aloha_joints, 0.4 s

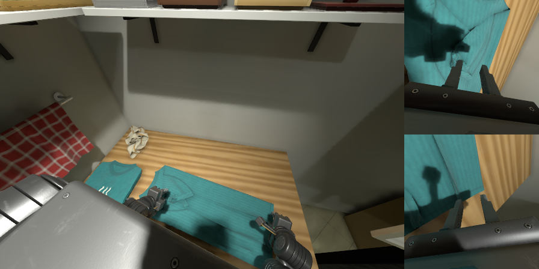R joints 0 25 -63 125 82 -67 72, 380 -201 83, 61 0 -79, 79 0 61, 36. L joints -9 50 -76 138 77 -53 -85, 279 299 95, 62 0 -79, 79 0 62, 36. Torso joints 879. Base. Head 23 46. Camera 124 31 776, 64 27 -72, 39 -92 0
[-0.153, 0.874, -1.329, 2.403, 1.346, -0.931, -1.484, 0.32, 0.002, 0.429, -1.096, 2.186, 1.431, -1.162, 1.250, 0.32, 0.879, 0.000, 0.000, 0.000, 0.400, 0.801]

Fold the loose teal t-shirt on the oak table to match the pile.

[-0.155, 0.872, -1.325, 2.409, 1.354, -0.933, -1.497, 0.32, -0.003, 0.424, -1.090, 2.189, 1.439, -1.159, 1.236, 0.32, 0.908, 0.000, 0.000, 0.000, 0.398, 0.800]
